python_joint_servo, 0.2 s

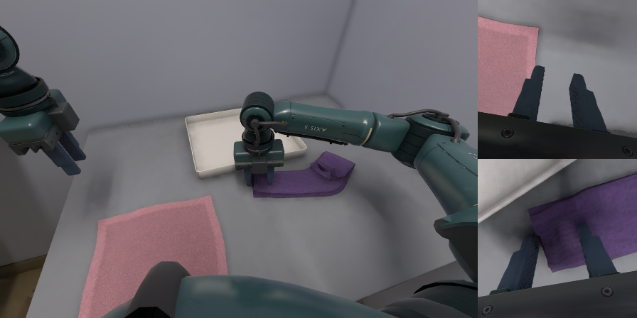R joints 69 42 -76 107 -106 99 81, 428 -180 835, -2 -8 -100, -30 -95 8, 44. L joints 94 44 -81 99 95 -100 -37, 468 193 978, 1 -1 -100, 100 -5 1, 29. Torso joints 332. Base. Head -17 45. Camera 107 -24 1263, 68 -21 -70, -30 -96 0
right.servo_j([1.211, 0.729, -1.332, 1.869, -1.842, 1.724, 1.406])
right.gripper.move(0.044)
left.servo_j([1.641, 0.760, -1.415, 1.731, 1.653, -1.752, -0.638])
left.gripper.move(0.029)
torso.move(0.332)
base.move(0.000, 0.000, 0.000)
head.move(-0.301, 0.779)

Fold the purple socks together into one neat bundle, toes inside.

right.servo_j([1.218, 0.712, -1.354, 1.854, -1.853, 1.759, 1.412])
right.gripper.move(0.004)
left.servo_j([1.642, 0.757, -1.416, 1.728, 1.654, -1.753, -0.637])
head.move(-0.302, 0.778)
